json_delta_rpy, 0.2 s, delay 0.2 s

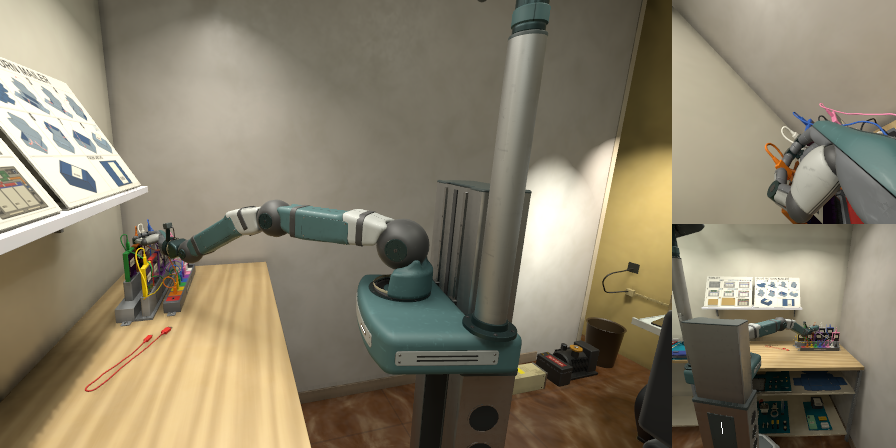R 863 -408 210, 99 14 -2, 14 -99 5, 0, tips 20 37 105, 19 57 107, 6 45 63. Base. Camera 251 696 501, -6 -98 -20, -100 6 3

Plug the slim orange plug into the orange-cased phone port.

{"arm": {"position": {"x": 0.4, "y": 0.2, "z": -2.6}, "rotation": {"roll": -0.6, "pitch": 0.7, "yaw": 0.0}}}
